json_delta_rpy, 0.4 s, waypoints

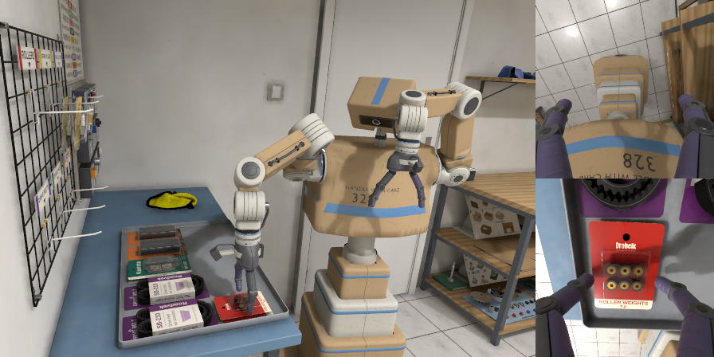R 417 -474 39, 0 0 -100, -98 -21 0, 74, tips 0 -46 146, 0 45 147. L 281 -42 237, 0 0 -100, 0 -100 0, 126, tips 0 75 146, 0 -74 147. Base. Camera 1189 -555 566, -95 15 -28, 13 99 7

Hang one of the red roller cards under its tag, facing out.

{"right": {"position": {"x": 0.0, "y": 0.5, "z": -12.6}, "rotation": {"roll": 0.0, "pitch": -0.1, "yaw": 0.0}, "thumb": {"thumb_x": 0.0, "thumb_y": -0.2, "thumb_z": 0.0}, "index": {"index_x": 0.0, "index_y": 0.6, "index_z": 0.4}}, "left": {"position": {"x": -0.2, "y": 0.1, "z": 0.1}, "rotation": {"roll": 0.1, "pitch": 0.0, "yaw": 0.0}}}
